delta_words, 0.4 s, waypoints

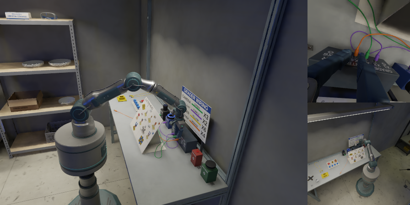R 206 854 1246, -2 99 11, -31 -11 94, 21. Base. Camera 957, 1 43 90, 100 -3 0

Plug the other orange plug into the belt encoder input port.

R up 4 away 1 ccw 1 B500500500
